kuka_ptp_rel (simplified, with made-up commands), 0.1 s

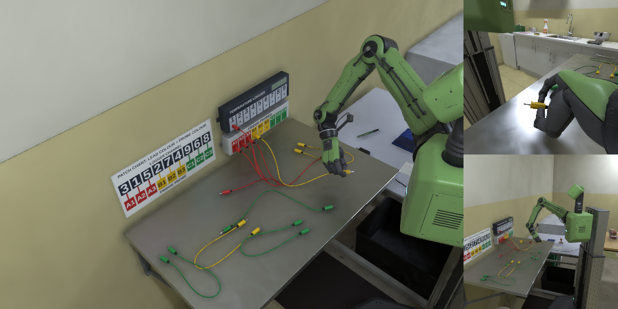R joints -52 132 107 58 75, 311 -248 49, -50 14 -85, 8 99 12, 1, tips 17 35 106, 23 57 108, 6 45 62, -10 43 55. Torso joints 679. Base. Camera 241 805 1030, 33 -69 -65, -93 -36 -8

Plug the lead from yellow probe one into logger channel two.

PTP_REL {A1 2.74, A2 -3.93, A3 1.19, A4 -4.08, A5 2.09}
GRIP(0.0)
SET_thumb({thumb_x 0.1, thumb_y -2.5, thumb_z 0.8})
SET_index({index_x 0.1, index_y 1.5, index_z 1.6})
